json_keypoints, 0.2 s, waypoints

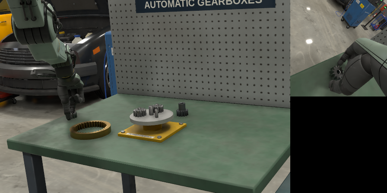R 644 440 20, 0 0 -100, 85 53 0, 32, tips 20 21 148, 20 91 150, 8 53 89, -13 48 80. Base. Camera -439 -682 456, 79 57 -25, 56 -82 -8
{"arm": {"points": [644.6, 440.2, 140.4, 622.3, 426.4, 20.5, 666.1, 453.8, 20.4], "thumb": [19.5, 21.3, 148.1], "index": [19.7, 91.4, 149.7], "middle": [8.1, 52.6, 89.3], "ring": [-13.3, 48.2, 79.6]}, "base": [0.0, 0.0, 0.000]}

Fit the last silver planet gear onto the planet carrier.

{"arm": {"points": [645.1, 438.0, 139.9, 623.8, 425.3, 20.0, 665.5, 450.9, 19.9], "thumb": [19.2, 21.5, 148.1], "index": [19.7, 90.4, 149.7], "middle": [8.1, 52.6, 88.2], "ring": [-13.3, 48.2, 79.7]}, "base": [-0.6, 0.0, 0.001]}
